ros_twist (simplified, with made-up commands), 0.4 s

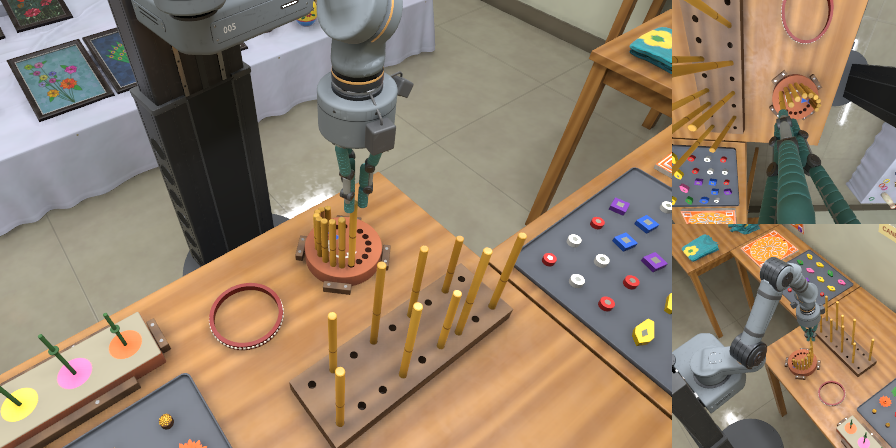R 504 -57 205, 1 -1 -100, -71 -70 0, 11. Base. Camera 879 -428 752, -49 44 -75, 67 74 -1

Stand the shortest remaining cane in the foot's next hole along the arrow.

twist: {linear: {x: -0.010, y: 0.009, z: -0.010}, angular: {x: 0.02, y: -0.01, z: 0.00}}
gripper: {position: 0.007}
cmd_vel: {linear: {x: 0.000, y: 0.000}, angular: {z: 0.000}}
